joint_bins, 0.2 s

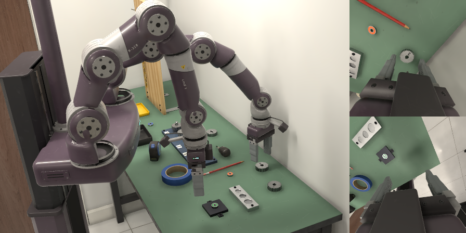R joints -15 22 26 123 0 9 16, 331 -114 177, 0 0 -100, 0 -100 0, 94. L joints 3 65 22 57 0 37 130, 552 217 59, -1 0 -100, 73 68 -1, 62. Torso joints 814. Base. Camera 374 -1259 933, -7 90 -43, 99 3 -10

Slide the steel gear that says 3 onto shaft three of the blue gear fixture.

128 128 128 128 128 128 128 255 127 134 126 123 126 129 132 169 128 128 128 128
